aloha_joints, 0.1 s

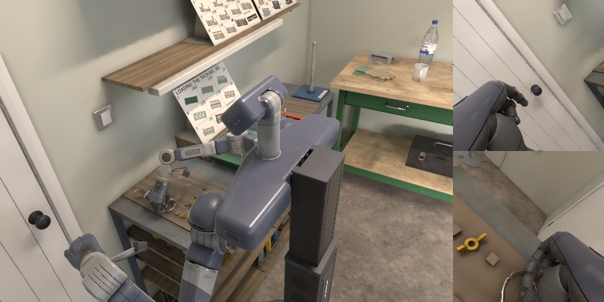R joints 16 70 -83 56 104 -67 -68, 536 9 13, 0 0 -100, -15 99 0, 0, tips 18 36 106, 19 52 108, 7 44 68, -10 40 60, -21 40 55. L joints 98 55 -23 112 97 -98 -19, 329 430 311, 46 -13 -88, -85 23 -48, 51, tips 15 -2 124, 14 -92 125, 6 -44 74, -10 -40 66, -21 -39 59. Torso joints 577. Base. Camera -347 681 1038, 50 -65 -57, -82 -57 -7
[1.709, 0.960, -0.394, 1.948, 1.688, -1.713, -0.324, 0.53, 0.015, -0.002, 0.124, 0.014, -0.092, 0.125, 0.006, -0.044, 0.074, -0.010, -0.040, 0.066, -0.021, -0.039, 0.059, 0.280, 1.225, -1.450, 0.972, 1.810, -1.172, -1.187, 0.00, 0.018, 0.036, 0.106, 0.019, 0.052, 0.108, 0.007, 0.044, 0.068, -0.010, 0.040, 0.060, -0.021, 0.040, 0.055, 0.577, 0.000, 0.000, 0.000]

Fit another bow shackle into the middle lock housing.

[1.710, 0.960, -0.394, 1.948, 1.688, -1.713, -0.324, 0.53, 0.015, -0.001, 0.124, 0.014, -0.092, 0.125, 0.006, -0.044, 0.074, -0.010, -0.040, 0.066, -0.021, -0.039, 0.059, 0.286, 1.247, -1.438, 0.992, 1.811, -1.192, -1.163, 0.00, 0.019, 0.051, 0.098, 0.022, 0.040, 0.100, 0.007, 0.044, 0.065, -0.010, 0.041, 0.057, -0.021, 0.041, 0.053, 0.577, 0.000, 0.000, 0.000]
